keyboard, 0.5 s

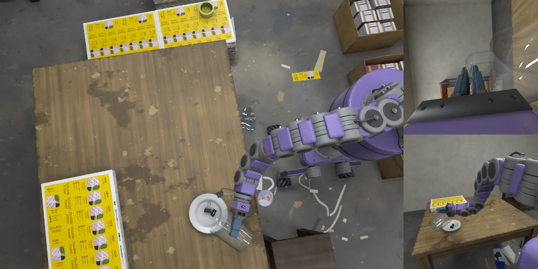R 119 1326 -100, -25 6 -97, -13 99 9, 12. Base. Camera 1561, 0 98 21, 100 0 0

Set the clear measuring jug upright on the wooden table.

> d37 f15 s31 i11 q3 j16 x12
